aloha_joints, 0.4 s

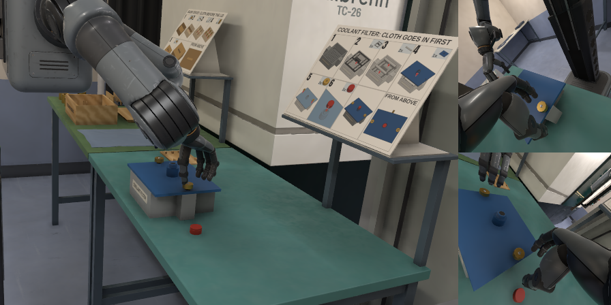R joints 23 62 -71 132 7 -56 62, 408 -82 938, 0 -1 -100, 88 47 0, 52, tips 17 13 123, 27 82 124, 6 80 124, -15 77 121. L joints 55 78 -77 112 120 -57 -87, 422 217 952, 0 -1 -100, 42 91 -1, 60, tips 16 -9 124, 27 -85 125, 6 -85 125, -16 -85 121. Torso joints 788. Base. Camera -106 -1200 1366, 46 84 -28, 89 -45 10
[0.957, 1.360, -1.344, 1.960, 2.098, -0.996, -1.512, 0.63, 0.016, -0.009, 0.124, 0.027, -0.085, 0.125, 0.006, -0.085, 0.125, -0.016, -0.085, 0.121, 0.407, 1.076, -1.240, 2.306, 0.117, -0.985, 1.078, 0.54, 0.017, 0.013, 0.123, 0.027, 0.082, 0.124, 0.006, 0.080, 0.124, -0.015, 0.077, 0.121, 0.788, 0.000, 0.000, 0.000]

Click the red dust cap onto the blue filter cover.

[0.906, 1.477, -1.326, 2.004, 2.117, -0.828, -1.346, 0.63, 0.017, -0.008, 0.124, 0.027, -0.085, 0.124, 0.006, -0.086, 0.125, -0.016, -0.086, 0.121, 0.338, 1.196, -1.275, 2.147, 0.144, -0.586, 0.880, 0.59, 0.016, 0.010, 0.124, 0.027, 0.083, 0.124, 0.006, 0.083, 0.125, -0.015, 0.083, 0.121, 0.788, 0.000, 0.000, -0.002]
